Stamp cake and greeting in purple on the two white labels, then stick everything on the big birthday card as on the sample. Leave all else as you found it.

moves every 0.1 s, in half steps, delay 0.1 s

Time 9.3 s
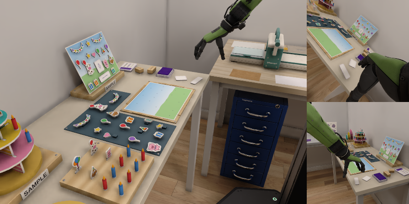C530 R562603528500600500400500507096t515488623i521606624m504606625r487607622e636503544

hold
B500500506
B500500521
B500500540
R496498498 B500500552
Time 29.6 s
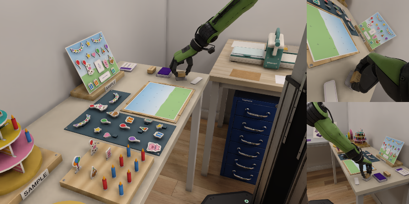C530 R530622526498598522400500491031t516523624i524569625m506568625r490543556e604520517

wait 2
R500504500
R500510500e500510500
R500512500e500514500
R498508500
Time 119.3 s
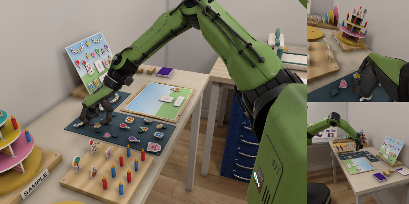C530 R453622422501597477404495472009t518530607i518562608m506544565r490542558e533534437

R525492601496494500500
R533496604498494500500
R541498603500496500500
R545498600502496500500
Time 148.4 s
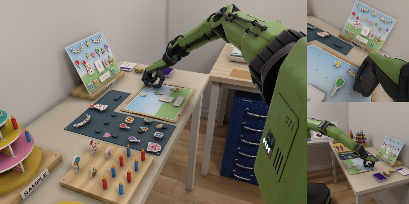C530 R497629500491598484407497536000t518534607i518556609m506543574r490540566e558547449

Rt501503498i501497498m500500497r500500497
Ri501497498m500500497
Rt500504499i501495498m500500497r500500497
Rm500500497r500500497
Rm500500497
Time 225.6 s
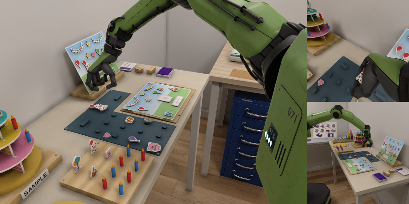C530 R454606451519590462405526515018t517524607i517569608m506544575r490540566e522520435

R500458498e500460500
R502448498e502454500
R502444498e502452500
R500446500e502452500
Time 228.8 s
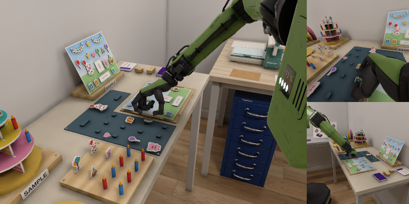C530 R494622435488579440403503523022t516521607i517572608m506544575r490540566e571532447

R504504498489506509500
R504506496491506509500
R502512496495510509500
R502516496499512508500
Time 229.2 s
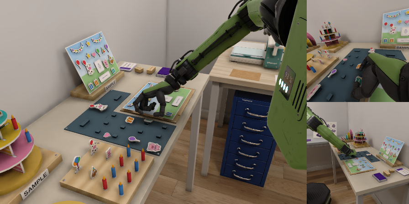C530 R494623435480574436404498528022t516521607i517572608m506544575r490540566e575538446

R504520498502512504500
R502518500504510502500
R500514500506506503500
R498510498504504500500
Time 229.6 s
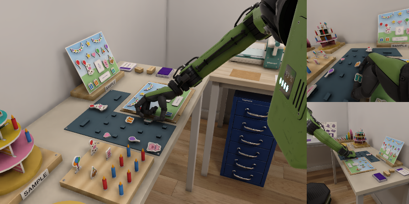C530 R494627435473574439406495535022t516521607i517572608m506544575r490540566e580544443

R500506500
R502504500500502500500
Rr500501500
R502504500
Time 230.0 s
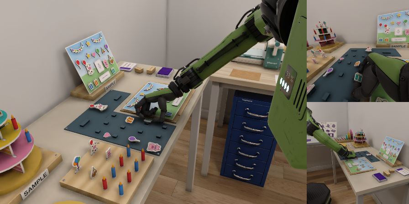C530 R494628435471575441407493536022t516521607i517572608m506544575r490540566e581545443

Rr500501501
hold
hold
R502496500r500501502e502494500
R502490500e502486500
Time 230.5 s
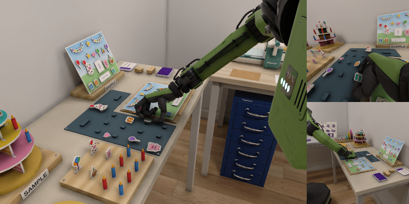C530 R494628435471576442407492536022t516521607i517572608m506544575r490540565e581545442

R502486498e500484500
hold
R502496498500500500500r500499499
hold
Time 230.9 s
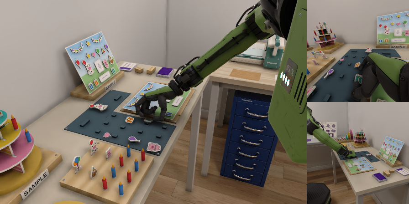C530 R494626434471575441407493536022t516521607i517572608m506544575r490541567e581543442

hold
hold
R500498500506498497500
R500498500513494493500
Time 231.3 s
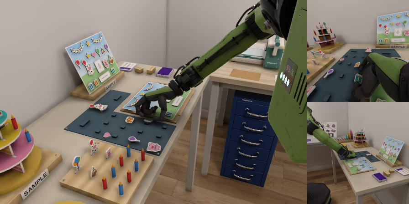C530 R494626435472576441407494536022t516521607i517572608m506544575r490540566e581543442

R500498498515492492500
R500500498513494491500
R502504500511498495500
R502506500506502501500
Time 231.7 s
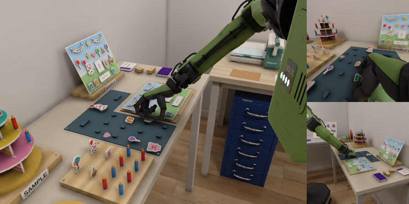C530 R494627435479582447405496532022t516521607i517572608m506544575r490540566e578538445

R502506500504504502500
R500506498
R500506498502502502500
hold
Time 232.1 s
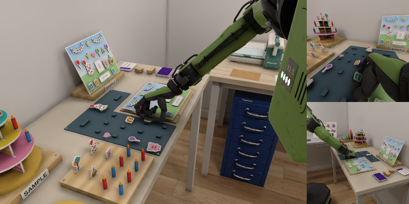C530 R495628435477584450406494533022t516521607i517572608m506544575r490540566e580539444

R500500500502502500500
hold
R500500500500500500500
hold
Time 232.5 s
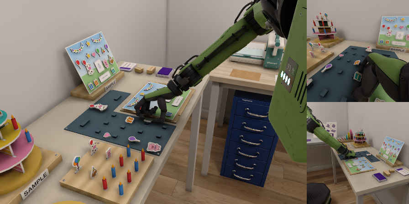C530 R495628435476584451406493534022t516521607i517572608m506544575r490540566e580540444

R500500500
hold
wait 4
Rt501505500i501494500
hold
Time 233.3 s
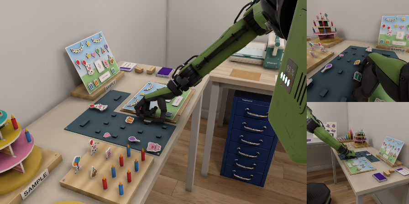C530 R495629435476584451406493534022t516521607i517572608m506544575r490540566e580540444

Ri500494500
Rt500502500i500495500
Ri500495500
Rt500502500i501494500
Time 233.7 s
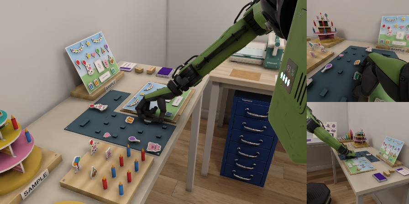C530 R495629435476584451406493534014t517526607i517565608m506544575r490540566e580540444

Rt500500499i500498499
Rt500503498i501497497m500500497r500501498
R500500498r500500497
Rt500505498i501495498m500500497r500500497
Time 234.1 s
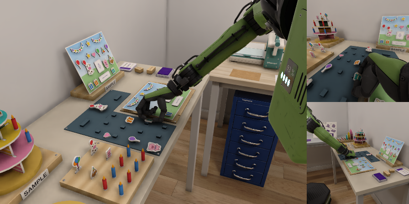C530 R495628435476584451406493534013t517526607i518564608m507544574r490540565e580540444

Ri501494498m500500497r500500497
Rt500503498m500500497r500500497
hold
R500494500m500500497r500501497
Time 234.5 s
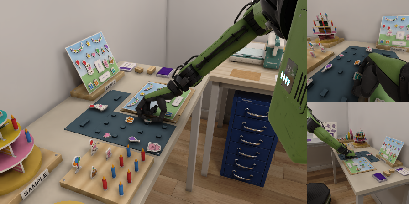C530 R495628435476584451406493534012t517527607i518565608m507544570r490540561e580540444

R500480500e500482500
R500466500m500500497r500501498e500466500
R500458498e500458500
R502460498e500460500
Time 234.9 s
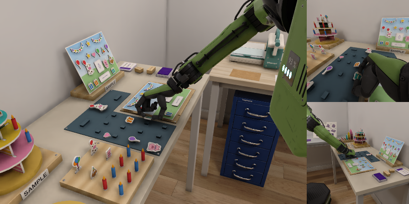C530 R494625435476584451406493534012t518527607i518565609m507544566r490541558e580536444

R502472498e500472500
hold
hold
hold
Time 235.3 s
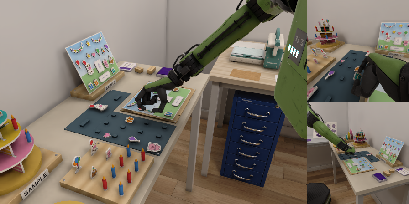C530 R495619435476584451406493534012t518527607i518565609m507544565r490542558e580530444

hold
hold
R506500521502498498500
R515502546507498495500
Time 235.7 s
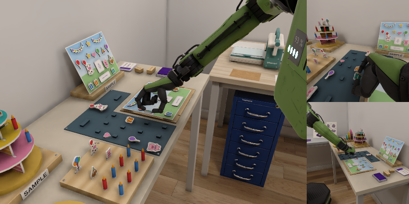C530 R495619435476584451406493534012t518527607i518565609m507544565r490542558e580531444

R524504569509496493500
R533504582511496493500
R541502587511496491500
R545500587513496491500
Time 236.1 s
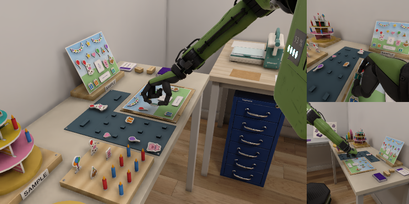C530 R501620450482588456405496531012t518527607i518565609m507544565r490542558e578527445

R549498586515498492500
R551498582515498492500
R558500577515498492500
R562504573515500492500
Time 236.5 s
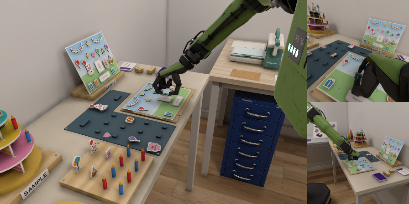C530 R512620469488593465404499529012t518527607i518565609m507544565r490542558e576524446

R567508568515502492500
R566510560515502492500
R557510547513502493500
R543508533511500495500
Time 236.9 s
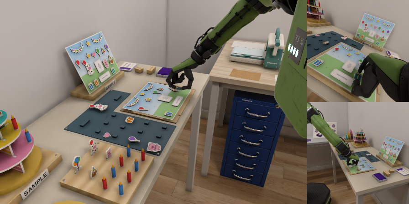C530 R526621483493597476405501530012t518527607i518565609m507544565r490542558e578525445

R522506517
R508502505502500498500
hold
hold
hold
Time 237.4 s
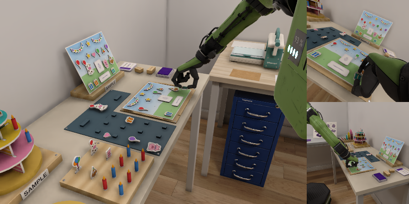C530 R530622486495598479405502530012t518527607i518565609m507544565r490542558e580526445

hold
hold
R498500500
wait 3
R496508500504502500500
R492518497510504501500
R494522497510504503500
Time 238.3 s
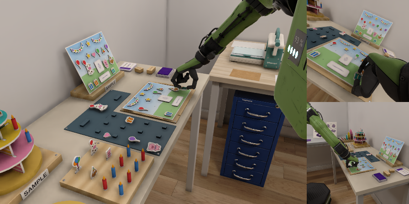C530 R530624486495598481405501531012t518527607i518565609m507544565r490542558e580526445

R498520498510504503500
R502516500508504503500
R500510500
R500506500504502500500
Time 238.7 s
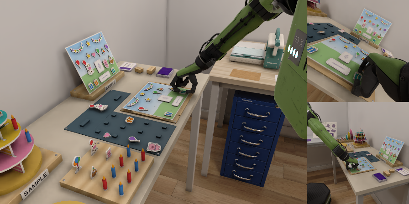C530 R529628486492599487406497533012t518527607i518565609m507544565r490542558e582529444

hold
R500502498
R500502500
R500502500
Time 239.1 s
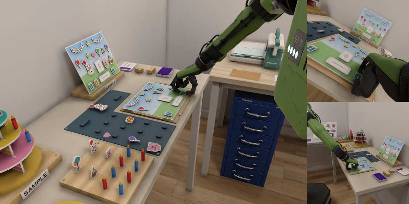C530 R529629486492599488406497534012t518527607i518565609m507544565r490542558e583530443

hold
R500500500500500500500
hold
hold
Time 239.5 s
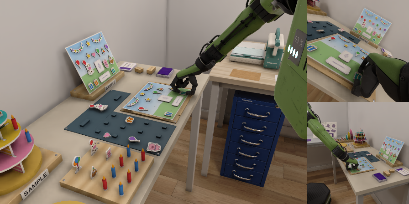C530 R529629486492599489406496534012t518527607i518565609m507544565r490542558e583530443

R500502498t500501500i501496499
R500502498502500500500t500500499i500499500
Rt500498500i500502500
R500500500500500500500t499497500i499504500
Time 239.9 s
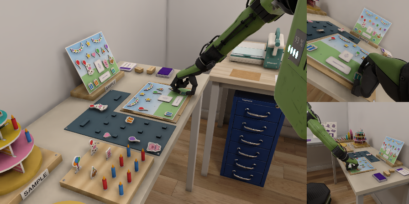C530 R529629486492599489406496534013t518527607i518565609m507544565r490542558e583531443

R500494500496500500500t499497500
R500488500494498497500t500499500i500503500m500500504r500499504
R504486498494496495500m500500506r500499505
R511488495492496495500t500501500i500500499m500500506r500499506
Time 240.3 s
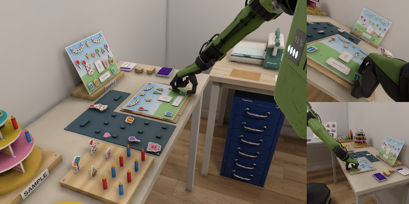C530 R529627486493599487406498533017t517524607i518569609m507544568r490541560e582529444

R521494490493496493500m500500505r500500504
R525500489493496491500r500500503
R519504490
R509506495500500498500
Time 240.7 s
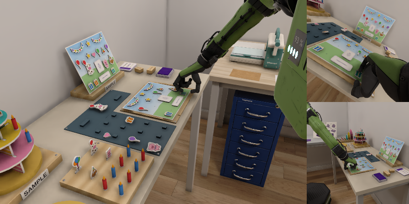C530 R534627484499598482405504531017t517525607i517569608m507544574r490540565e581526445

hold
R500504500502500500500
hold
R498502500502502500500
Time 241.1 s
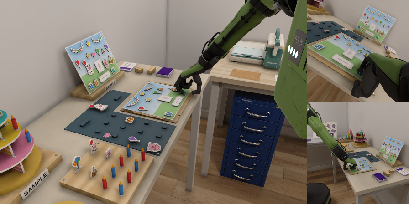C530 R534628484499599483405504531017t517525607i517569608m507544574r490540566e582527444

R498502498
R500502498
R502502500
R502502500502500500500
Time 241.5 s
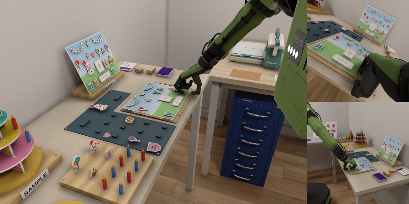C530 R534628484498599483405504532016t517525607i517568607m507544574r490540566e582527444

R500502500
Ri499501501
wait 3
R500502500500502500500
hold
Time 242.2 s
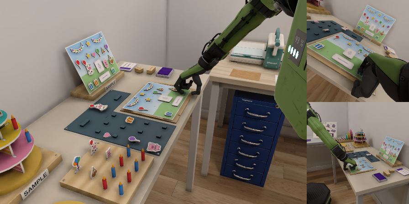C530 R534628484498599484405503532016t517525607i517568607m507544574r490540566e582527444

hold
R500492500496498500500i499502502
R498482500492496497500
R494472499488492497500
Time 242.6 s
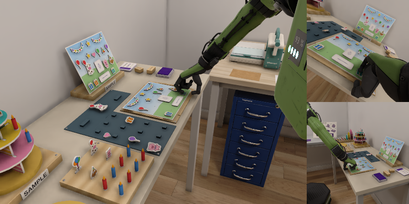C530 R534627484498598482405504531017t517525607i517569609m507544574r490540566e582527444

R485466494488492499500i500500499
R454474481492492501500i500499499
R423484465498492504500
R405490451504492504500
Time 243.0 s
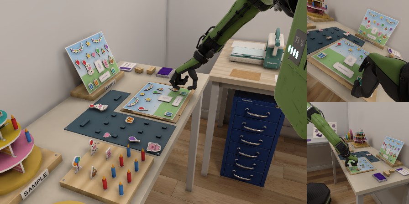C530 R527622481500597476403506525017t517525607i517569608m507544574r490540566e578523446

R400492443508492505500
R405494433509494505500
R414494424511496507500
R425498413513498508500
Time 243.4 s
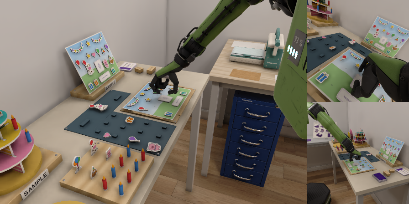C530 R507621469498598481402502521017t517525607i517569608m507544574r490540566e571519448

R436498402515498506500
R454498392517500506500
R470496388519502508500
R491496384519504508500
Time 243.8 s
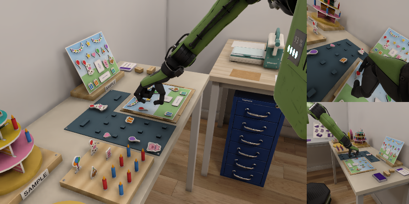C530 R495620448493600493402495520017t517525607i517569608m507544574r490540566e570518448

R507496382519504508500
R519498383517504506500
R521500386516504504500
R521506386512504499500
